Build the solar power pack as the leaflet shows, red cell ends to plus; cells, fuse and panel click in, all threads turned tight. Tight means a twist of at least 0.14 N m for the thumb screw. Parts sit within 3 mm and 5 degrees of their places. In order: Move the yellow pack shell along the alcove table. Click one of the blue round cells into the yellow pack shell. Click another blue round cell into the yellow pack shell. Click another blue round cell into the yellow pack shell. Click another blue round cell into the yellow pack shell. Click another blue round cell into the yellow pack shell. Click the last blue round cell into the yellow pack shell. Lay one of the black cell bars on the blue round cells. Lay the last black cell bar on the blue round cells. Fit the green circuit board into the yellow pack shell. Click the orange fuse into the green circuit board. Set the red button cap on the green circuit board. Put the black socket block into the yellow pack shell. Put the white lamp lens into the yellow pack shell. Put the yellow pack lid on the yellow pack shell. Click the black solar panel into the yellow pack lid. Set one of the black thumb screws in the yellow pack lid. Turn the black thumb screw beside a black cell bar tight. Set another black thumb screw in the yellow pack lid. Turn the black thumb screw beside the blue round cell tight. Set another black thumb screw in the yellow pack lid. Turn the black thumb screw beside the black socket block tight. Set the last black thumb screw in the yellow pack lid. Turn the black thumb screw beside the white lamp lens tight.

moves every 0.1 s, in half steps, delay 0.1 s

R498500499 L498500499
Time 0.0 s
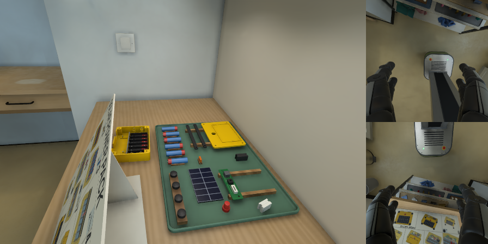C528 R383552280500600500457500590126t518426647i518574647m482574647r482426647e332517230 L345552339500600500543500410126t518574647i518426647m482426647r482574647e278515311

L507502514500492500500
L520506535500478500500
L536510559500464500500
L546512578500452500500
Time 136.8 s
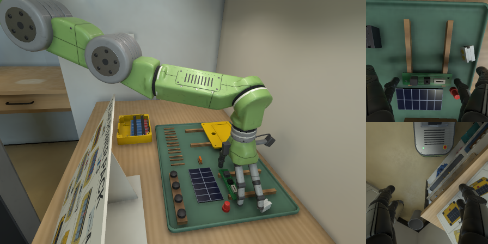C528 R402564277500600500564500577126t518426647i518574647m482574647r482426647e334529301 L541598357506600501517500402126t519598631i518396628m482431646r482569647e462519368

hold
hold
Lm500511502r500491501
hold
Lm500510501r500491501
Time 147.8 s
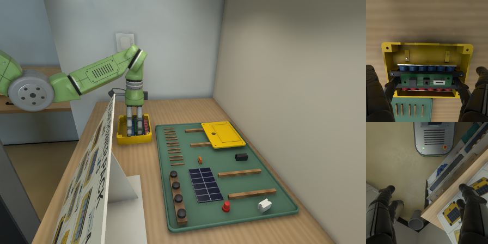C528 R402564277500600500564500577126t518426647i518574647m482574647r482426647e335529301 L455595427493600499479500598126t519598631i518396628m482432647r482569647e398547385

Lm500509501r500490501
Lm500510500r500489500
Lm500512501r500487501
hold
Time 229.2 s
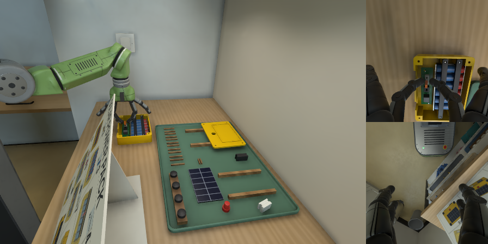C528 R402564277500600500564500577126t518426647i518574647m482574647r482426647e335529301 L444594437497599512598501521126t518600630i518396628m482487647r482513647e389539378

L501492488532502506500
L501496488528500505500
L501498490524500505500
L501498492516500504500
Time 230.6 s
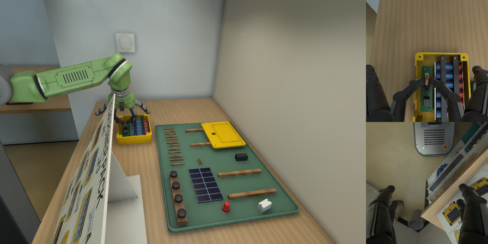C528 R402564277500600500564500577126t518426647i518574647m482574647r482426647e335529301 L445593434491591541598500521126t518594635i518396628m482490646r482511646e381540375

Lm500508497r500491497
Lt500501499m500511496r500488495
Lm500513495r500486494
Lt500502499m500515493r500484492
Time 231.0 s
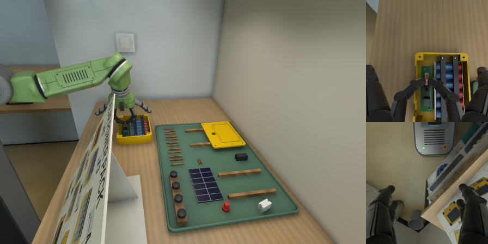C528 R402564277500600500564500577126t518426647i518574647m482574647r482426647e335529301 L445593434491591541598500521126t518599631i518396628m482491647r482509647e381540375

Lt500502499m500517491r500483491
hold
hold
L498498502492500499500
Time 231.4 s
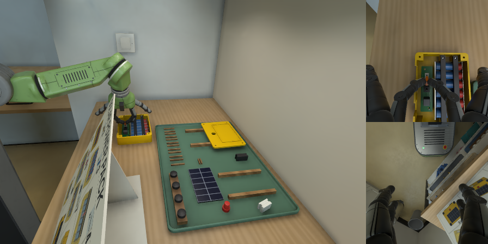C528 R402564277500600500564500577126t518426647i518574647m482574647r482426647e335529301 L445593434491591541598500521126t518601630i518396628m482492646r482508646e381540375

L497498506484500496500
L497496510474500495500
L497496512467500492500
L497496512461500492500
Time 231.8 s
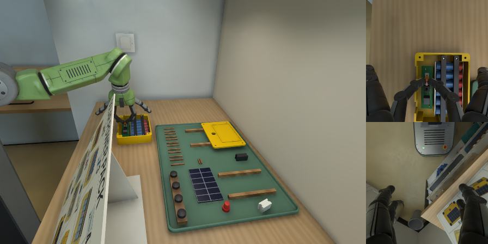C528 R402564277500600500564500577126t518426647i518574647m482574647r482426647e335529301 L444592435493596528598501521126t518601630i518396628m482492646r482508646e383540375

L495498511459500491500
L496498514461500492500
L496498514465498492500
L497498510475498493500
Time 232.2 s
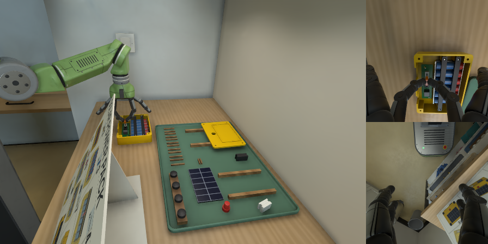C528 R402564277500600500564500577126t518426647i518574647m482574647r482426647e335529301 L444593436499600499598501521126t518601630i518396628m482492646r482508646e391538380

L498498504484500496500
L498500500
hold
hold
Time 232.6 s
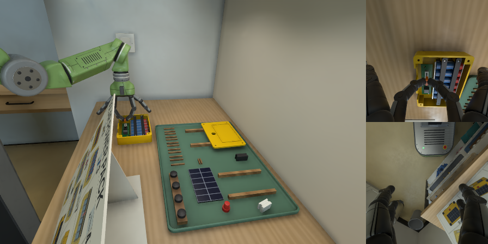C528 R402564277500600500564500577126t518426647i518574647m482574647r482426647e335529301 L444593437502599489598501521126t518601630i518396628m482492646r482508646e394536384

hold
hold
L498502500
L498506500502500500500
L498506500
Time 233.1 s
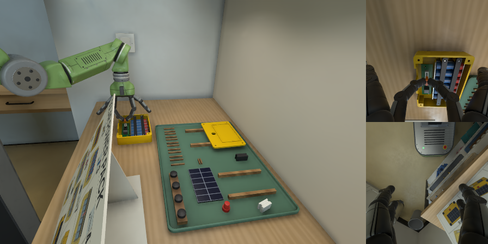C528 R402564277500600500564500577126t518426647i518574647m482574647r482426647e335529301 L444593437502599489598501521126t518601630i518396628m482492646r482508646e394536384

L498506500
L498506500
hold
L498502500
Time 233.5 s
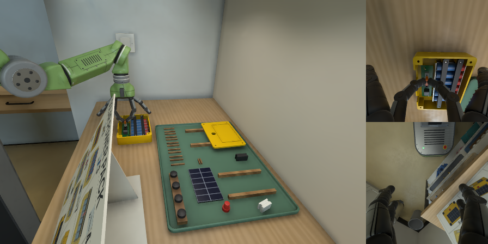C528 R402564277500600500564500577126t518426647i518574647m482574647r482426647e335529301 L444594437501600490598501521126t518601630i518396628m482492646r482508646e394537384

hold
hold
Lt500502499m500504499r500496499
Lm500505498r500494498
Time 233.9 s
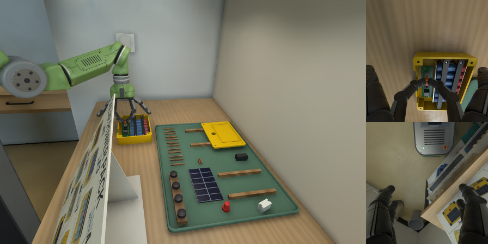C528 R402564277500600500564500577126t518426647i518574647m482574647r482426647e335529301 L444595437502600490598501521126t518601630i518396628m482492646r482508646e394537384

Lt500501499m500507497r500492497
Lm500510496r500490496
Lm500513495r500487494
Lm500515494r500485493
hold
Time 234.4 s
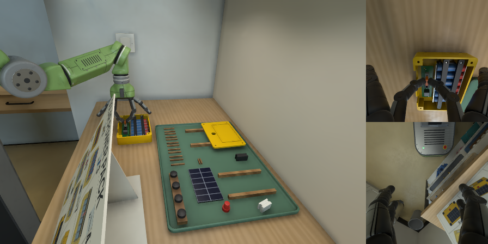C528 R402564277500600500564500577126t518426647i518574647m482574647r482426647e335529301 L444595437502600490598501521126t518602629i518396628m482491646r482509647e394537384

Lt500481513m500498500r500502500
Lt500494505m500496500r500504500
Lt500503498m500495500r500505500
Lt500511492m500496500
Lt500507494m500499500r500501500
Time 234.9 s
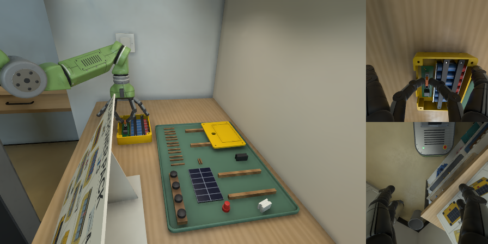C528 R402564277500600500564500577126t518426647i518574647m482574647r482426647e335529301 L444595437501600490598501521126t518595635i518396628m482489646r482512646e394537384

Lm500501500r500498500
Lm500502500
hold
Lt500499501
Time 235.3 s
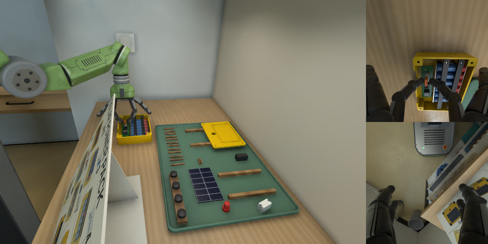C528 R402564277500600500564500577126t518426647i518574647m482574647r482426647e335529301 L444595437501600490598501521126t518602629i518396628m482488647r482512646e394537384

hold
hold
L498496500504500500500
L498494498506500501500
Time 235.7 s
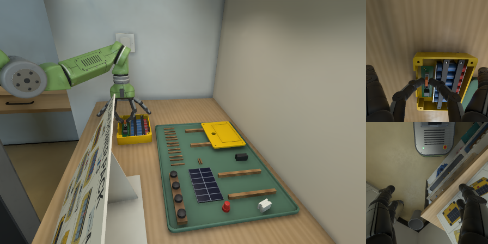C528 R402564277500600500564500577126t518426647i518574647m482574647r482426647e335529301 L444595437501600490598501521126t518601630i518396628m482489647r482511646e394537384

L500492496508500501500
L500492496510500501500
L500492498510500501500
L498494496508500503500
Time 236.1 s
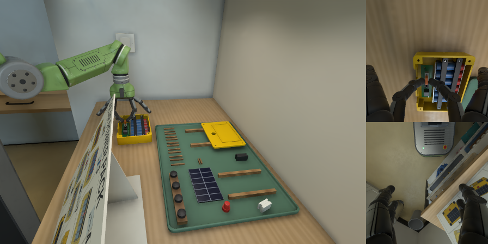C528 R402564277500600500564500577126t518426647i518574647m482574647r482426647e335529301 L444593437501600496598500521126t518601630i518396628m482489647r482511646e393538382

hold
L498498500502500500500
hold
hold
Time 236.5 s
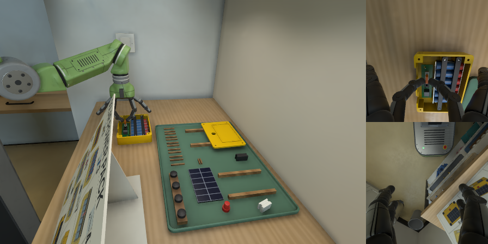C528 R402564277500600500564500577126t518426647i518574647m482574647r482426647e335529301 L444593436500600500598500521126t518601630i518396628m482489647r482511646e392538381

Lt500482513m500507498r500493498
Lt500495505
Lt500504497
Lm500508497r500493497
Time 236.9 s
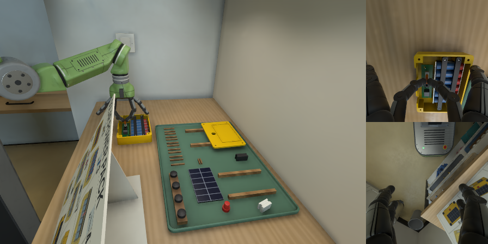C528 R402564277500600500564500577126t518426647i518574647m482574647r482426647e335529301 L444593436500600500598500521126t518593637i518396628m482492646r482508646e392538381

Lm500510496r500491496
Lm500509496r500492497
Lt500501499m500504498r500496499
Lm500502499r500497499
Lr500498499
Lm500502499
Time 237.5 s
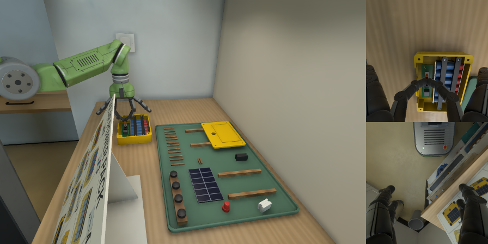C528 R402564277500600500564500577126t518426647i518574647m482574647r482426647e335529301 L444593436500600500598500521126t518602629i518396628m482494645r482506645e392538381

hold
hold
L500502500
L500506500
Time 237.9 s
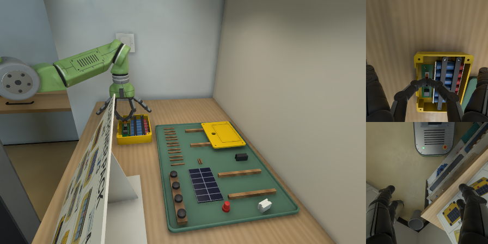C528 R402564277500600500564500577126t518426647i518574647m482574647r482426647e335529301 L444593436500600500598500521126t518602629i518396628m482493645r482506645e392538381

L498508500
L498508500r500496499
L498508500m500505499r500495499
L498510498m500507498r500493498
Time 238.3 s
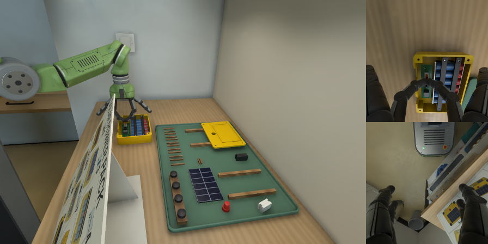C528 R402564277500600500564500577126t518426647i518574647m482574647r482426647e335529301 L444593436500600500598500521126t518602629i518396628m482493645r482506645e392538381

Lm500509497r500491497
Lm500510496r500490497
L496508500m500512495r500488496
Lm500513494r500486495
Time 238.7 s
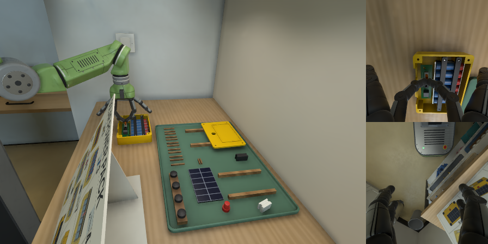C528 R402564277500600500564500577126t518426647i518574647m482574647r482426647e335529301 L444593436500600500598500521126t518602629i518396628m482494645r482506645e392538381

hold
hold
hold
L496510498m500502499r500499498
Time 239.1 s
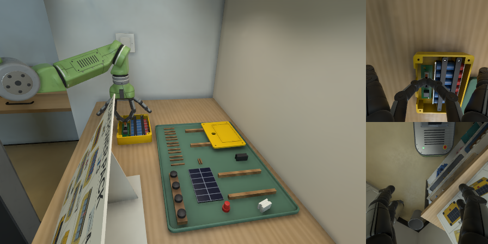C528 R402564277500600500564500577126t518426647i518574647m482574647r482426647e335529301 L444593436500600500598500521126t518602629i518396628m482494645r482505645e392538381

L496512498r500498497
L496514498m500503499r500498496
L496514500m500504499r500498499
L498514500m500506500
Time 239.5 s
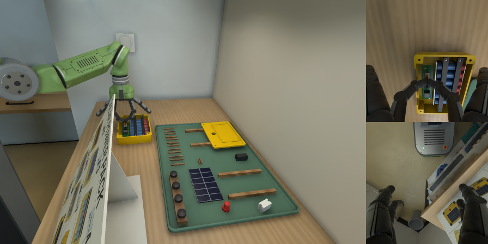C528 R402564277500600500564500577126t518426647i518574647m482574647r482426647e335529301 L444594436500600500598500521126t518602629i518396628m482494644r482507643e392538381

L498516500m500507500r500496501
Lm500507500r500493501
L498512498r500490500
Lr500489500
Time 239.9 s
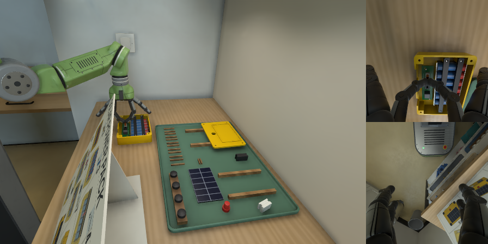C528 R402564277500600500564500577126t518426647i518574647m482574647r482426647e335529301 L444595436500600500598500521126t518602629i518396628m482496645r482508645e391538380

Lr500487497
Lm500507497r500486495
hold
hold
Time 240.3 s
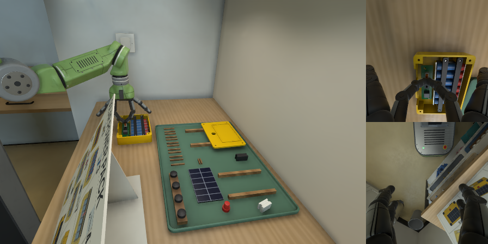C528 R402564277500600500564500577126t518426647i518574647m482574647r482426647e335529301 L444594436501600500598499521126t518602629i518396628m482494646r482505647e392538381

L496514498
L496510498
L496508500
L498504500m500502498r500500497
L498500500r500503498
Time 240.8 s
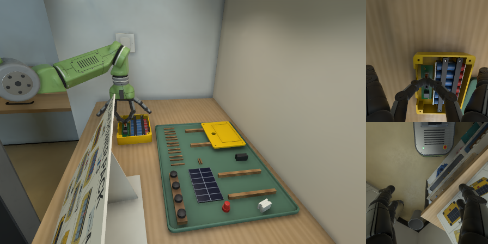C528 R402564277500600500564500577126t518426647i518574647m482574647r482426647e335529301 L444594436500600500598500521126t518602629i518396628m482493646r482505646e392538381

L498498500r500501497
Lr500498499
hold
hold
R498494500 L498494500
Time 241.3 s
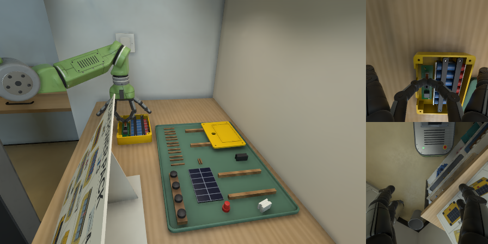C528 R402564277500600500564500577126t518426647i518574647m482574647r482426647e335529301 L444594436500600500598500521126t518602629i518396628m482494645r482508645e392538381

R498482500 L498482500r500497499e500462500
R498466500 L500466500e500444500
R498456500 L500454500e500446500
R498458500 L498456500e500456500
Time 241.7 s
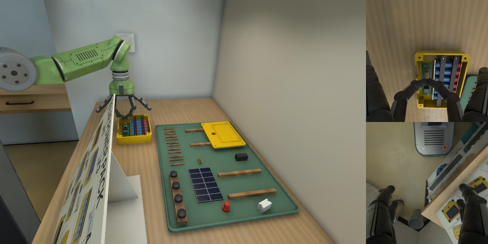C528 R402560277500600500564500577126t518426647i518574647m482574647r482426647e335525301 L444590436500600500598501521126t518602629i518396628m482494645r482507645e392532381

R498464500e500478500 L498464500e500466500
R498480500e498490500 L498482500e500482500
hold
hold
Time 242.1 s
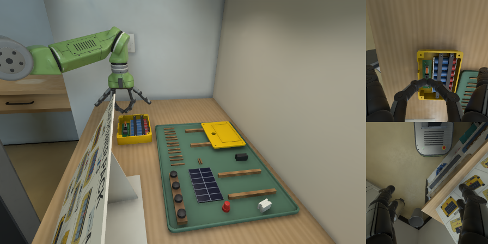C528 R402553277500600500564500577126t518426647i518574647m482574647r482426647e335519301 L444583436500600500598500521126t518602629i518396628m482494645r482507645e391525380

L518498480
L543496461
L567494445500502500500
R500500500 L582492437498502500500
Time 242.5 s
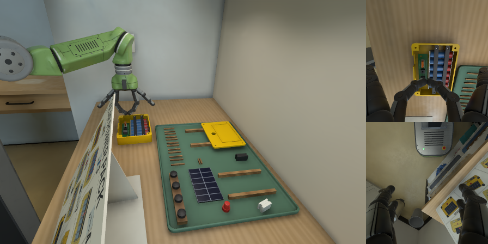C528 R402553277500600500564500577126t518426647i518574647m482574647r482426647e335518301 L450583431499600500598501521126t518602629i518396628m482493645r482507645e392525381

L592492434
L597490438498502498500
L599490443
L599488445
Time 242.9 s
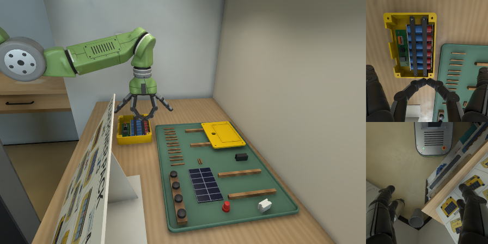C528 R402553277500600500564500577126t518426647i518574647m482574647r482426647e335518301 L467581419499600500598501520126t518602629i518396628m482493645r482507645e400526384

L599488445496500498500
L599488445496502498500
L599488443
L597490440
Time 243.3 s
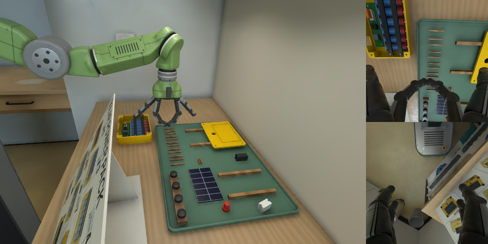C528 R402553277500600500564500577126t518426647i518574647m482574647r482426647e335519301 L489580407499600499598501519126t518602629i518396628m482493645r482507645e415524387

L593492438498502496500
L592494434
L585496425
L578500418498502498500
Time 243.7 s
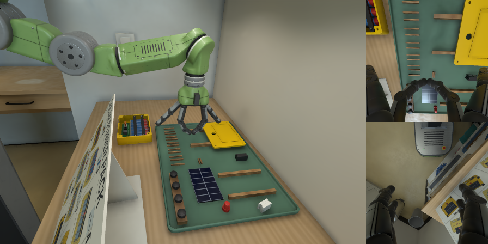C528 R402553277500600500564500577126t518426647i518574647m482574647r482426647e335519301 L511579392499600499598501517126t518602629i518396628m482493645r482507645e433521385

L568506411
L559510406
L546514398498502496500
L532518393
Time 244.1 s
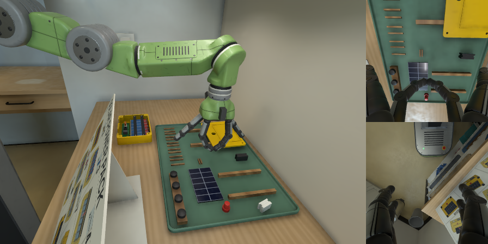C528 R402553277500600500564500577126t518426647i518574647m482574647r482426647e335519301 L526581373499600498599501516126t518602629i518396628m482493645r482507645e448516378

L520522392
L510522394
L502520410496502498500
L500516432
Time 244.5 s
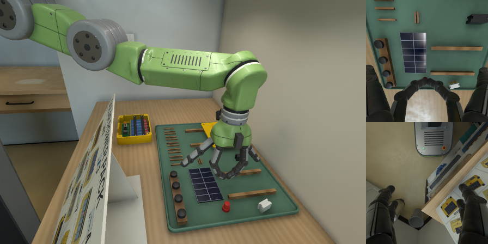C528 R402553277500600500564500577126t518426647i518574647m482574647r482426647e335518301 L530585353500600498599501516126t518602629i518396628m482493645r482507645e454512368

L497510457
L497504475
L497500488
hold
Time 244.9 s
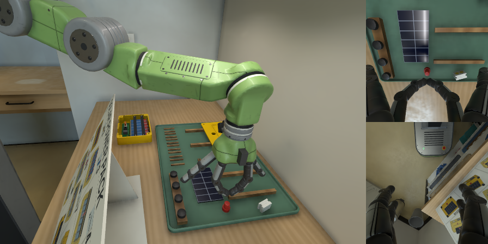C528 R402553277500600500564500577126t518426647i518574647m482574647r482426647e334518301 L530588342500600497599500515126t518602629i518396628m482493645r482507645e456511363

hold
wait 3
L496496502
hold
hold
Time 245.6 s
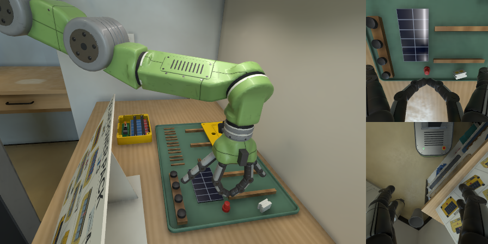C528 R402553277500600500564500577126t518426647i518574647m482574647r482426647e335518301 L530588342500600496599500515126t518602629i518396628m482493645r482507645e456511363

hold
Lt500495504m500486502r500514502
Lt500499500
Lt500501499m500487501
hold
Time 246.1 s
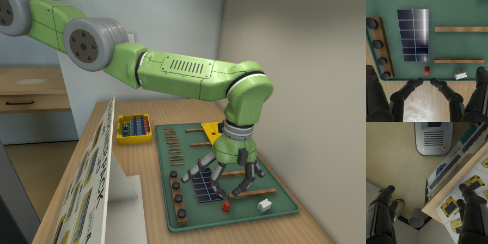C528 R402553277500600500564500577126t518426647i518574647m482574647r482426647e335518301 L530588342500600496599500515126t518600631i518396628m482483647r482518647e456511363

Lt500502498
Lt500501500
Lt500498501
Lt500496502
Lt500497502
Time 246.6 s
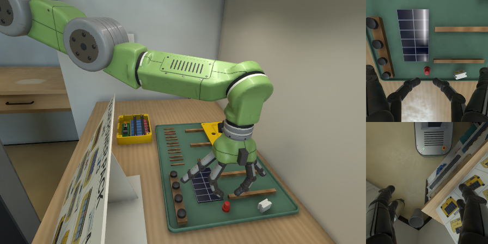C528 R402553277500600500564500577126t518426647i518574647m482574647r482426647e335518301 L530588342500600496599500515126t518602630i518396628m482479646r482521647e456511363

Lt500498501
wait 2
L496510500
L498524500
L498534498
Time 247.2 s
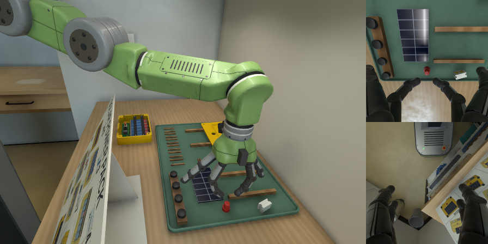C528 R402553277500600500564500577126t518426647i518574647m482574647r482426647e335518301 L530589342500600496599500515126t518599631i518396628m482479646r482521647e456511363

L498536500
L496530500
L496518500
L496508500
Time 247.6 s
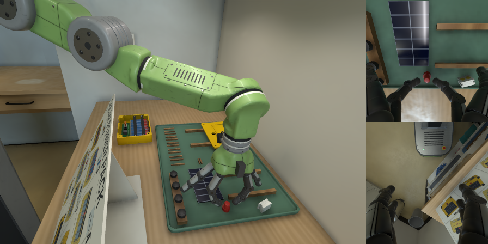C528 R403553277500600500564500577126t518426647i518574647m482574647r482426647e335518301 L530596341500600496599501515126t518599631i518396628m482479646r482521647e458510362

hold
hold
hold
Lt500489509m500516497r500483496
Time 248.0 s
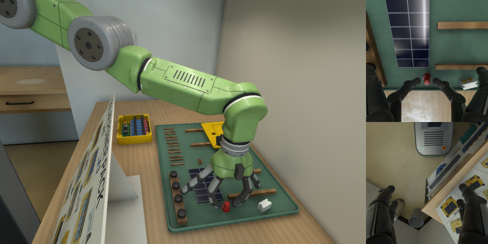C528 R402553277500600500564500577126t518426647i518574647m482574647r482426647e334518301 L530598341500600496599500515126t518599631i518396628m482479646r482521647e458510362

Lt500498502m500517496r500482495
Lt500502498m500517495r500482494
Lt500507494m500517493r500482492
Lm500518492r500481490
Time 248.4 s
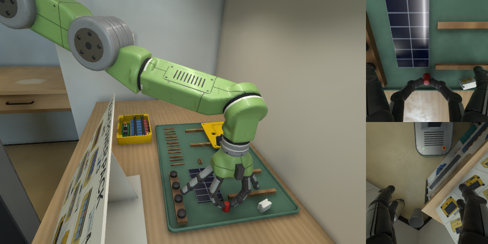C528 R402553277500600500564500577126t518426647i518574647m482574647r482426647e335518301 L530598341500600496599500515126t518597633i518396628m482487645r482512645e458511362

Lt500501499
Lr500481491
Lr500482491
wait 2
L498482500
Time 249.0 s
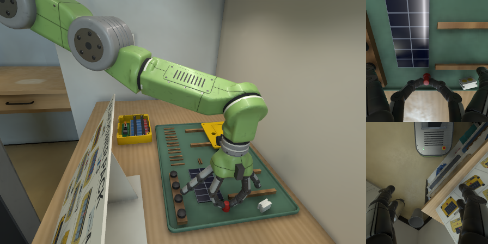C528 R402553277500600500564500577126t518426647i518574647m482574647r482426647e335518301 L530598341500600496599500515126t518599631i518396628m482487645r482511645e458511362

L498466500
L496454504
L494450513
L495452544
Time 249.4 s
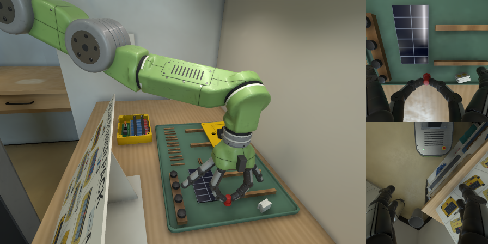C528 R402553277500600500564500577126t518426647i518574647m482574647r482426647e335518301 L530591342501600496599500515126t518599631i518396628m482487645r482511645e457512363

L496460574
L492468594502498500500
L487470601
L476474602500498502500
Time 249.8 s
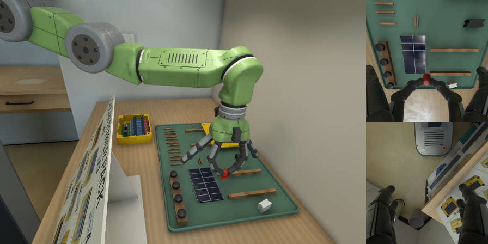C528 R402553277500600500564500577126t518426647i518574647m482574647r482426647e335518301 L529583358501600497599499516126t518599631i518396628m482487645r482511645e453514370

L467476601500498502500
L453482595
L442486590
L430492583502498502500
